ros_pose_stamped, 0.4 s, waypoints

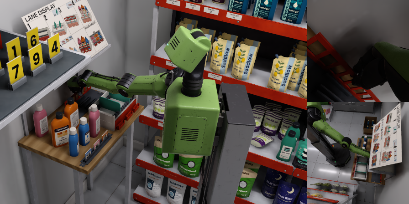R 587 -658 929, -9 -46 -89, 91 -39 11, 0, tips 15 40 125, 25 53 126, 6 55 125, -10 41 58. Base. Camera 179 1065 2125, 0 -82 -58, -100 -4 7
pose: {position: {x: 0.5874, y: -0.6580, z: 0.9292}, orientation: {x: 0.818, y: 0.523, z: -0.166, w: 0.172}}
gripper: {position: 0.0000}
thumb: {thumb_x: 0.0147, thumb_y: 0.0401, thumb_z: 0.1248}
index: {index_x: 0.0248, index_y: 0.0530, index_z: 0.1262}
middle: {middle_x: 0.0062, middle_y: 0.0553, middle_z: 0.1252}
ring: {ring_x: -0.0100, ring_y: 0.0412, ring_z: 0.0578}
base: {forward: 0.0000, left: 0.0000, turn_left: 0.000}

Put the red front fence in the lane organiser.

pose: {position: {x: 0.5876, y: -0.6393, z: 0.9680}, orientation: {x: 0.795, y: 0.537, z: -0.176, w: 0.218}}
thumb: {thumb_x: 0.0167, thumb_y: 0.0542, thumb_z: 0.1197}
index: {index_x: 0.0222, index_y: 0.0443, index_z: 0.1229}
middle: {middle_x: 0.0053, middle_y: 0.0494, middle_z: 0.1224}
ring: {ring_x: -0.0099, ring_y: 0.0422, ring_z: 0.0558}
base: {forward: 0.0001, left: 0.0000, turn_left: 0.000}
